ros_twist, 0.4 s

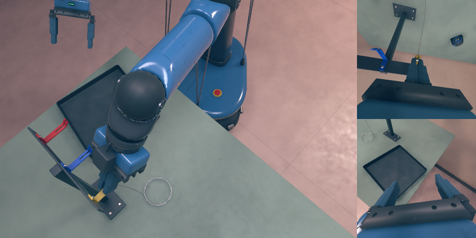R 533 -131 187, 69 25 -68, 54 -81 24, 94. L 798 292 318, 58 -9 -81, 16 99 1, 5. Base. Camera 800 508 894, -30 -29 -91, -58 81 -6

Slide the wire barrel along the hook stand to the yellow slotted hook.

right_twist: {linear: {x: 0.000, y: 0.000, z: 0.000}, angular: {x: 0.00, y: 0.00, z: 0.00}}
right_gripper: {position: 0.094}
left_twist: {linear: {x: 0.000, y: 0.000, z: 0.000}, angular: {x: 0.00, y: 0.00, z: 0.00}}
left_gripper: {position: 0.024}
cmd_vel: {linear: {x: 0.000, y: 0.000}, angular: {z: 0.000}}
